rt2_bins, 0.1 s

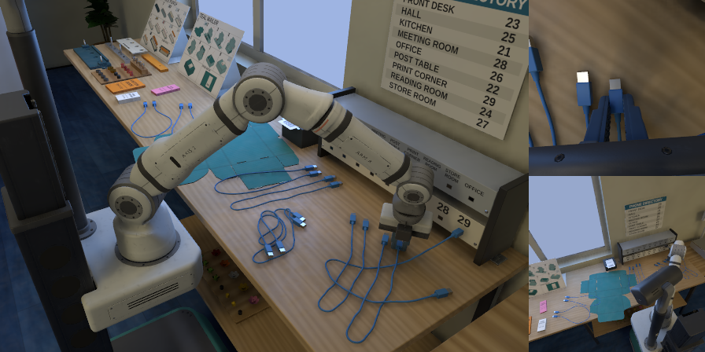R 571 -372 16, 19 16 -97, 62 -79 -1, 14. Base. Camera -147 -878 745, 45 71 -55, 84 -54 0

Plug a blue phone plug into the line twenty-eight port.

0 127 127 133 128 127 127 255 128 128 128
